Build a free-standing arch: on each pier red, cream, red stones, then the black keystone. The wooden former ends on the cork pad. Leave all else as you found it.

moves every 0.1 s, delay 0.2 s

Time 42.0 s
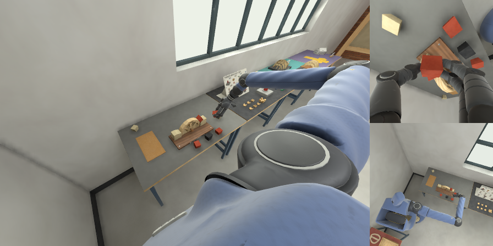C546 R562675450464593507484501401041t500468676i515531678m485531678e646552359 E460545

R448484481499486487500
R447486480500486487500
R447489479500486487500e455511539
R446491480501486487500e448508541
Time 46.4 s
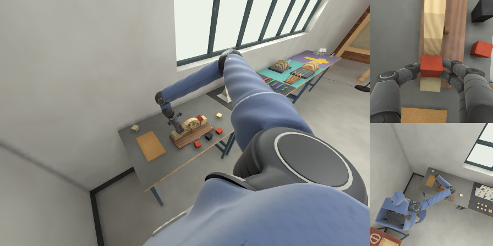C546 R487696423526595519558501419043t500467676i515532678m485532678e555556408 E460545

Rt500498500i500502500m500502500
R500494499t500497500i500503500m500503500
R498485498t500496500i500504500m500504500
R494475497t500488500i500512500m500512500
R491468496t500486500i500514500m500514500
R483461496500498499500e481467501
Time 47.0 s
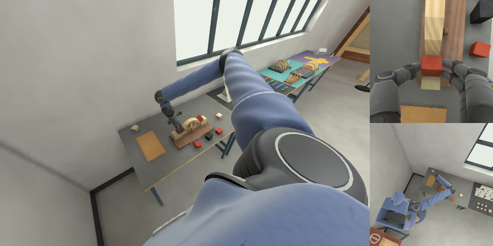C546 R485691423525595520558501418053t500462676i515537678m485537678e555553408 E460545

R475458498501496498500m500506500e470459501
R466460500502494497500e457460499
R461468501503492496500e453470498
R456474503503492496500e451482497
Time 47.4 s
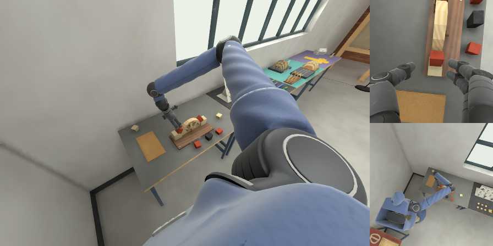C546 R475675423526594522563501422075t500451676i515548678m485548678e544537408 E460545

R454482504503492496500e444482494
R454489505503492496500e440482491
R452492505504492497500e444490490
R452497505504492497500e448501490
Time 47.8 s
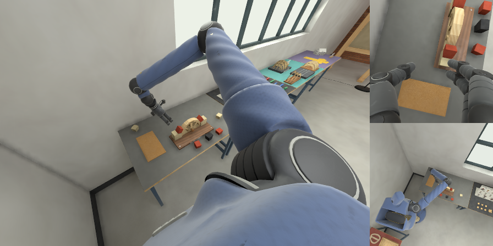C546 R456667426528591530572500430075t500451676i515548678m485548678e520528405 E460545

R452501506504492497500
R451505507504492498500
R452507507504492498500
R453510506504491498500
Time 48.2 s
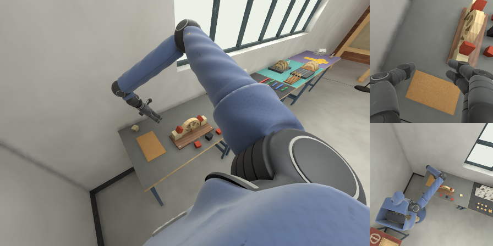C546 R434667430529588538580500440075t500451676i515548678m485548678e498529400 E460545

R453513506505491498500
R454515507505491498500e453520481
R455517507505491498500e459526482
R456519507505492499500e464532483
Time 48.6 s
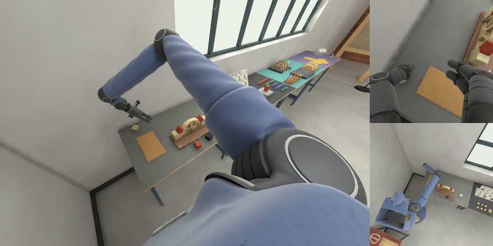C546 R413673433527584546587499450075t500451676i515548678m485548678e477536393 E460545

R458523507505492499500
R459525507505491499500
R461527506505491499500
R466529505504493500500
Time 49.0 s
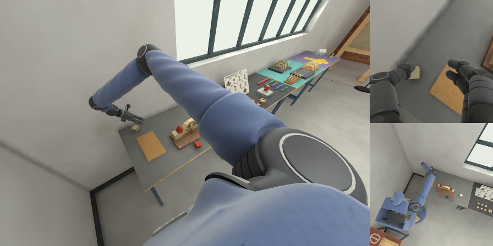C546 R394684438524581554592499461075t500451676i515548678m485548678e461549384 E460545

R473529504503495500500e481545483
R483526504e490542488
R492522502e496535492
R497513500e500524496
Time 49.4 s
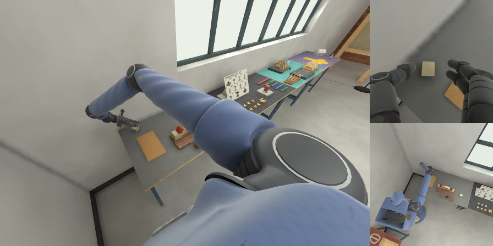C546 R382696440521578558595499468075t500451676i515548678m485548678e452565376 E460545

R501505499e502516499
R501500499
hold
hold
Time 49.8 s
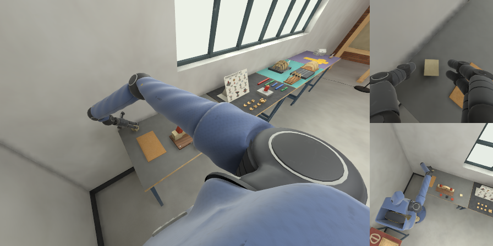C546 R381700441520578559595500468075t500451676i515548678m485548678e452570376 E460545

hold
hold
R501506499501499500500t500505500i500495500m500495500
R502513500
R502518501501499500500t500505500i500495500m500495500
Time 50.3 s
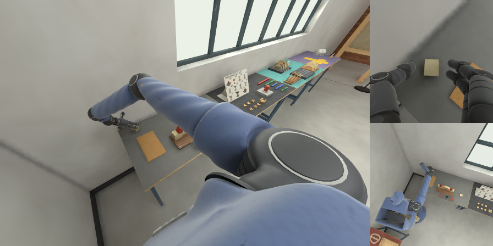C546 R381702441520578559595500469074t500451676i515548678m485547678e452571376 E460545

R501519502t500505500i500495500m500495500e501524494
R502518502t500505500i500495500m500495500e503528495
R503515503t500505500i500495500m500495500e501524494
R502511502t500505500i500495500m500495500
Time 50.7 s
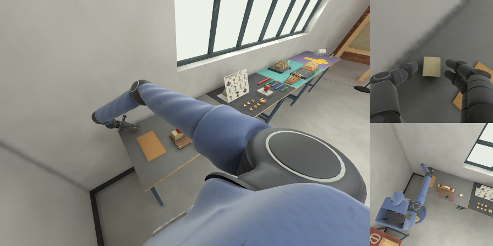C546 R382711442519578560595500470061t500458676i515541678m485541678e453580375 E460545

R500507500t500505500i500495500m500495500
Rt500505500i500495500m500495500
Rt500505500i500495500m500495500
Rt500505500i500495500m500495500
